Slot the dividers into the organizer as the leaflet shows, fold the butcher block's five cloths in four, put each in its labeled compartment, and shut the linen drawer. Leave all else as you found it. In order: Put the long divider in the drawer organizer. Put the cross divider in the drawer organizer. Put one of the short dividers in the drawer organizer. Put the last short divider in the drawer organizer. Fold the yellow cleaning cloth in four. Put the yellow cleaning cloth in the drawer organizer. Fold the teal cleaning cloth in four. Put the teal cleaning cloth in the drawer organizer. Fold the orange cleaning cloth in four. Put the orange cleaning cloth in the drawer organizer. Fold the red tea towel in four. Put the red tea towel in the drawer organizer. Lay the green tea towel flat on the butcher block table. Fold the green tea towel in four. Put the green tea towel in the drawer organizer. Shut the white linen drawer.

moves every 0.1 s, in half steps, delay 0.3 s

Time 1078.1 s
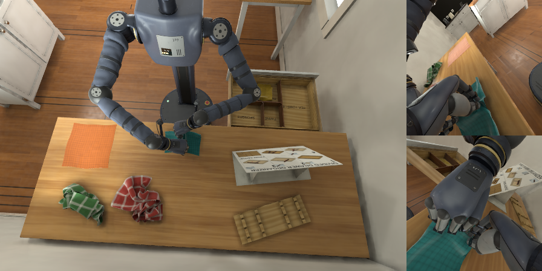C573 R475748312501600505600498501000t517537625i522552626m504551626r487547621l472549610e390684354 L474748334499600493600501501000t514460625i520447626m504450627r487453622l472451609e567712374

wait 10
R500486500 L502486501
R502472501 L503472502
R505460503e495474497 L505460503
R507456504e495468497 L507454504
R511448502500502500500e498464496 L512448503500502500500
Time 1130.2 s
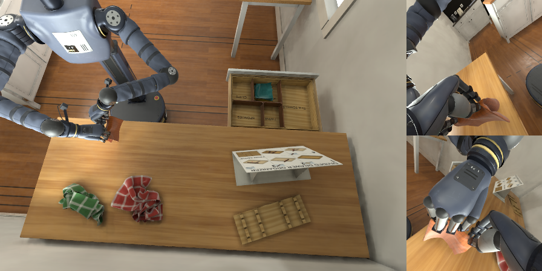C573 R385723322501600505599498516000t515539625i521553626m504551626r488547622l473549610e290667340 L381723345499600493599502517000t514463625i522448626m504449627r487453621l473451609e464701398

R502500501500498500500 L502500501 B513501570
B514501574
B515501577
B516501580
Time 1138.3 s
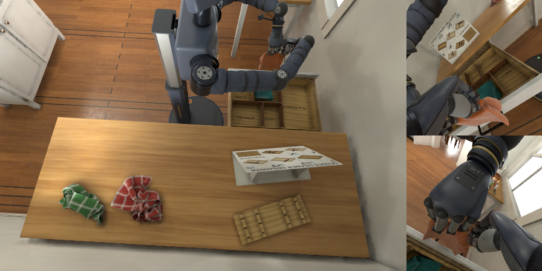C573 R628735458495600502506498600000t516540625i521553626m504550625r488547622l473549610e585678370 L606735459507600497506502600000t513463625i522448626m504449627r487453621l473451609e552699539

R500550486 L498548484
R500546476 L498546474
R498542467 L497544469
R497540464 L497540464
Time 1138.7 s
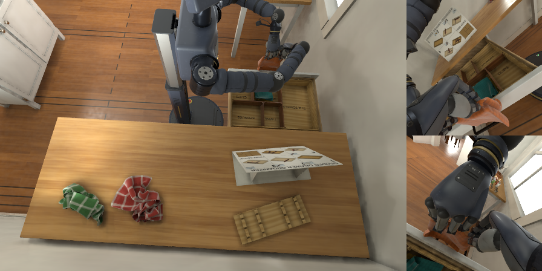C573 R628744458495600502506498600000t516540625i521553626m504550625r488547622l473549610e584683372 L606745459507600497506502600000t513463625i522448626m504449627r487453621l473451609e551702539

R498540463 L497540462
R498540460e497516472 L498540460
R498538460 L498538460
R496536459 L496536459
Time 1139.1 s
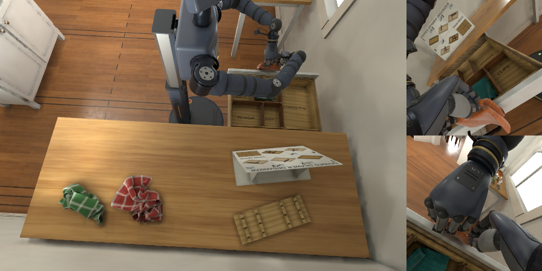C573 R628755450495600502506498600000t516540625i521553626m504550625r488547622l473549610e583690366 L606755451507600497506502600000t513463625i522448626m504449627r487453621l473451609e552709533

R497534455 L496534456
R498530453 L495530453
R498530453 L496528452
R498530453 L496530452
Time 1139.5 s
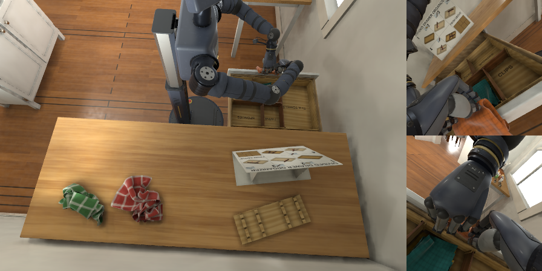C573 R628762443495600502506498600000t516540625i521553626m504550625r488547622l473549610e582693361 L605762444507600497506502600000t513463625i522448626m504449627r487453621l473451609e554713529

R498530453 L498530453
R498530453e493510471 L497532455
R499534456 L496534456
R497536457 L497534457
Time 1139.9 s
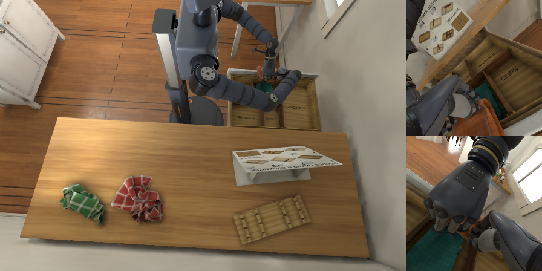C573 R627769432495600502506498600000t516540625i521553626m504550625r488547622l473549610e580697353 L605769433507600497506502600000t513463625i522448626m504449627r487453621l473451609e557718521

R497536457 L497536457
R497534457 L497536457
R499534458499500502500 L496534459
R498530463 L497530464
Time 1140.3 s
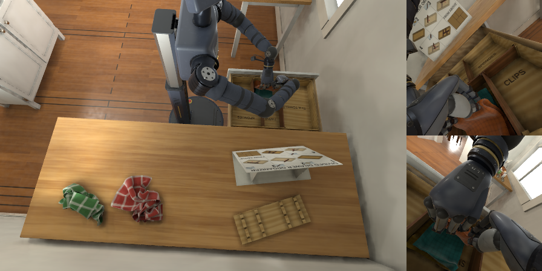C573 R626777422495600502506498600000t516540625i521553626m504550625r488547622l473549610e577701346 L604777423507600498506502600000t513463625i522448626m504449627r487453621l473451609e559724511

R498526470 L498526470
R500522476 L498520477
R499518480 L498518482
R498512484 L498514484
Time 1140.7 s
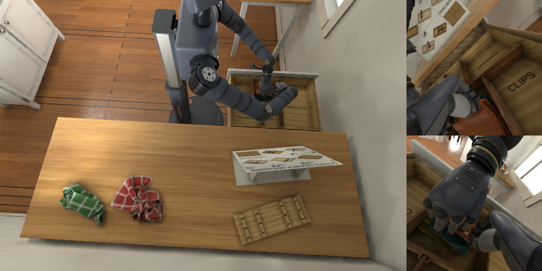C573 R626783414495600502506498600000t516540625i521553626m504550625r488547622l473549610e574705343 L604784415507600497506502600000t513463625i522448626m504449627r487453621l473451609e560727504

R498510489 L498510489
L499504494
hold
hold
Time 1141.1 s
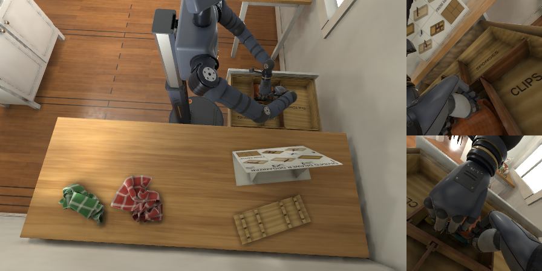C573 R626786411495600502506498600000t516540625i521553626m504550625r488547622l473549610e573706342 L604787412507600497506502600000t513463625i522448626m504449627r487453621l473451609e560728501

R501500498m500496498 L500500500
R500502500t500511496i499493498m500501499r500504500l498504500 L500502500t503487496i499505498m500502498r500496501l499496501
R501502503t500498499i500504500m500509500r499514501l497512501 L499502502t502499498i499492500m500492499r500489501l499492501
Rt499490499i500509499m500512500r500516500l499517500 L499502504t502508499i499486501m500485501r500486501l500486501
R501500506t500488499i500513499m500514500r500511500 L501500506t502510499i499487499m500487499r501489500l500485500
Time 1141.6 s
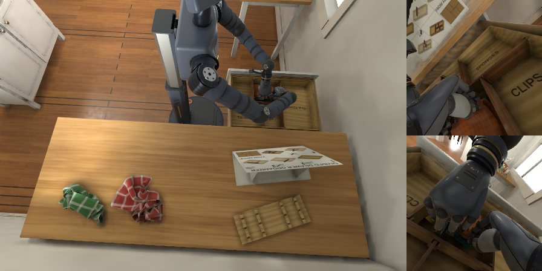C573 R626787410495600502506498600000t516540625i521553626m504551625r488548622l473550610e573707342 L604787411507600497506502600000t513463625i522448626m504448627r487452621l472450609e560729501

R500498507i500512498m500508500r501508499l502506499 L501498506r500492499
R500492507i500507499l501503499 L499492504t500504500i500498499r500494499l500494499
R499486504t500499500r500503500 L499486504r500496500
R499478502l500502500e507482490 L501478506e508488513
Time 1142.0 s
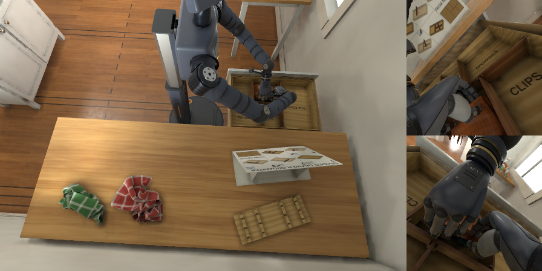C573 R626787411495600502506498600017t515531624i521562626m504564625r487562622l472566610e573707343 L604787412507600497506502600019t515470624i521435626m504436626r488439622l472436610e559729501

R499470502i500499500e509476487 L501470503m500501500
R501458503 L499458502
R499448504 L499446502
R501436503 L501436506
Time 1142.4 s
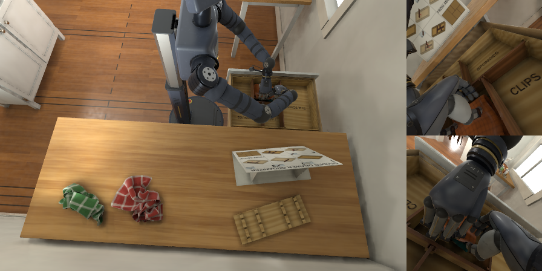C573 R626784412495600502506498600022t515528624i521566625m504565625r488566622l473568609e574705342 L604784413507600497506502600023t515472624i521434625m504434625r488434622l472432609e560727503

R498428506 L500428507
R499422504e510454478 L497422508
R499418504e510450478 L495420511
R496420502e509452480 L492420516
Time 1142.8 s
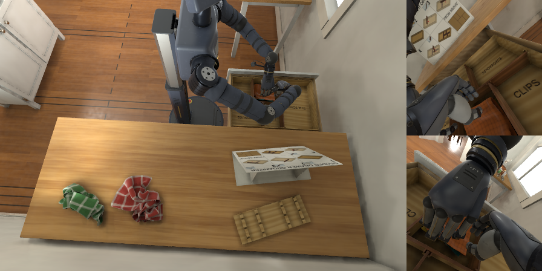C573 R626772413495600502506498600022t515528624i521565625m504565625r487566622l473568609e575699338 L604772414507600497506502600023t515472624i521434625m504435625r488434622l472432609e562724506

R494422506 L486420524
R493424507 L483424532
R492430509 L480432537
R492442509 L481442535
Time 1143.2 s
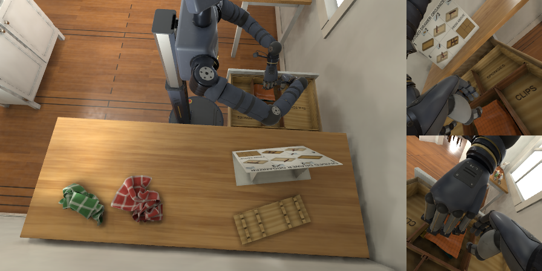C573 R625755414495600502506498600022t515528624i521565625m504565625r487566622l473568609e577689333 L602755417508600497506502600023t515472624i521434625m504435625r488434622l472432609e565719510

R494454508 L483454532
R496466507e504476501 L488466525
R498476503 L491476518
R497488501 L493488510
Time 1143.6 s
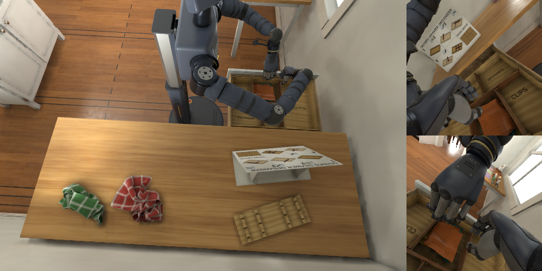C573 R624741415495600502506498600022t515528624i521565625m504565625r487566622l473568609e578681331 L598741424508600497506502600023t515472624i521434625m504435625r488434622l472432609e565713517

hold
hold
hold
hold
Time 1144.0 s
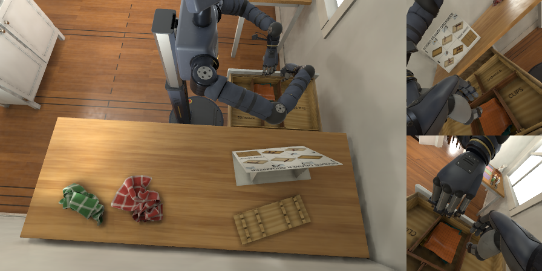C573 R623736416495600502506498600022t515528624i521565625m504565625r487566622l473568609e578678330 L596737428507600497506502600023t515472624i521434625m504435625r488434622l472432609e564710521

hold
B495500500
B486500500
B476500500
B466500500
B457500500
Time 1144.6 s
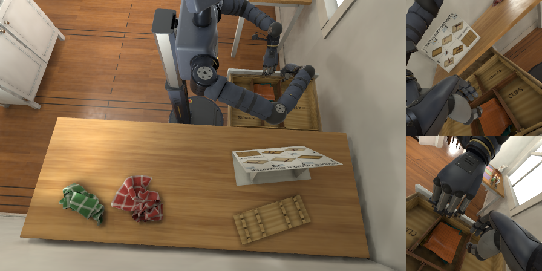C573 R623737416494600502506498600022t515528624i521565625m504565625r487566622l473568609e576678330 L596737428507600497506502600023t515472624i521434625m504435625r488434622l472432609e562710521

B449500500
B443500500
B437500500
B433500501
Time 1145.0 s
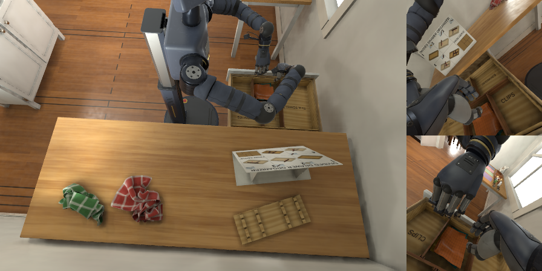C573 R609737417494600502506498600022t515528624i521565625m504565625r487566622l473568609e564678331 L582737429507600497506502600023t515472624i521434625m504435625r488434622l472432609e550710522

B431500501
B431500500
B432500500
B434500500
